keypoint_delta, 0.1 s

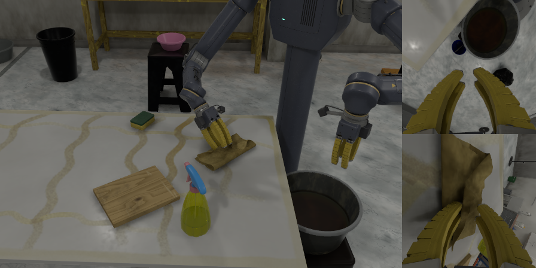R 91 874 1162, 50 68 -53, 48 -73 -49, 31. L 430 714 882, 1 100 0, 64 0 77, 21. Camera 902, 0 57 82, 100 0 0

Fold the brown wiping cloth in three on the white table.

R500482500479517522481535519 L500500500498500496503500503
